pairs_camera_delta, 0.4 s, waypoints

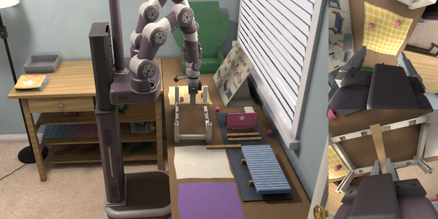R 155 -40 1996, 3 87 49, -4 50 -87, 19. L 167 -292 2257, 2 87 50, -100 6 -7, 94. Base. Camera 1876, -2 -86 -50

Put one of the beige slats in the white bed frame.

R: position x=-4 y=-30 z=+124 rotation rx=+0.6 ry=-0.7 rz=+0.0 grip=-19 | L: position x=+0 y=+0 z=+0
